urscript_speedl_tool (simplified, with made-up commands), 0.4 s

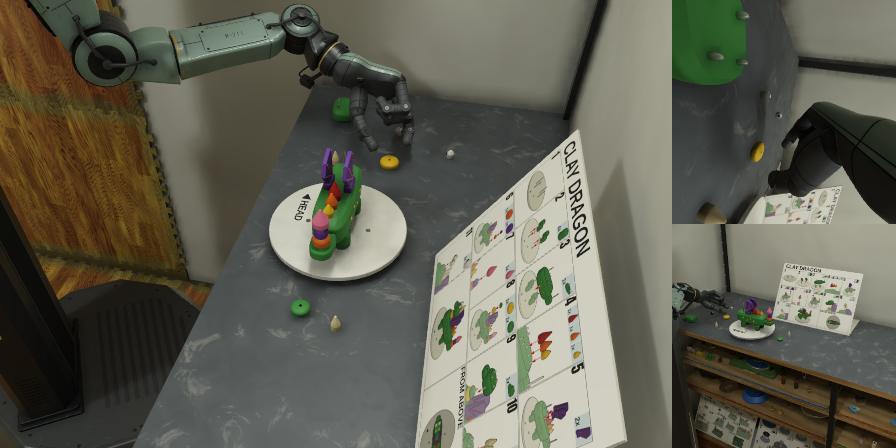R 93 659 907, 21 54 -82, 97 0 25, 27, tips 19 24 149, 19 88 150, 8 52 89, -13 48 80. Base. Camera 715, 0 69 72, 100 1 0

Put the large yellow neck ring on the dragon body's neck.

speedl(in_tool([0.005, 0.001, 0.003, 0.00, 0.00, 0.00]), a=5)
rq_move(194)
set_thumb([0.000, 0.000, 0.000])
set_index([0.000, 0.000, 0.000])
set_middle([0.000, 0.000, 0.000])
set_ring([0.000, 0.000, 0.000])
set_base([0.000, 0.000, 0.000])
